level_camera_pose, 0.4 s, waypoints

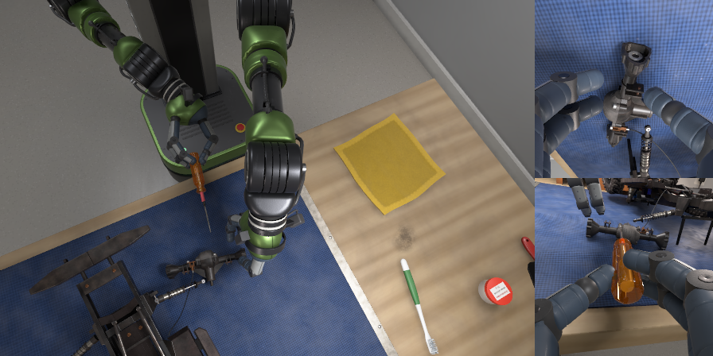R -111 652 292, 22 11 -97, -93 -26 -24, 8, tips 0 -14 144, 12 8 145, -12 14 146. L -11 653 107, -30 95 -5, 31 4 -95, 31, tips 0 24 146, 12 -24 146, -12 -23 146. Camera 722, 6 93 36, 100 -6 0
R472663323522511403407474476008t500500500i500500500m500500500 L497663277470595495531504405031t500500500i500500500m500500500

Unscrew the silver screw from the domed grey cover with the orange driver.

R473665319522511403407474476000t500523489i500481490m500475487 L496671276470595494531504405033t500502500m500499500
